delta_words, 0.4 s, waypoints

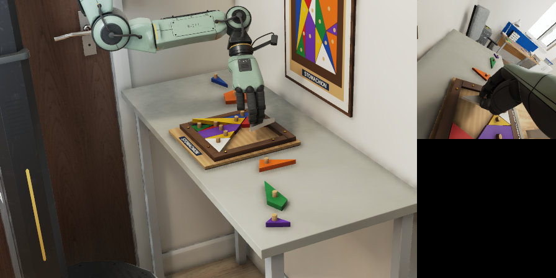R 79 756 1711, 3 100 -3, 6 -3 -100, 1, tips 20 45 148, 31 65 150, 8 64 150, -14 52 68. Base. Camera 834, -3 43 90, 100 6 0

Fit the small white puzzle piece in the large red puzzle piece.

R left 25 down 3 away 55 tipaway 1 cw 17 close 1t500507498i499496498m500496498r500500501 B500500500
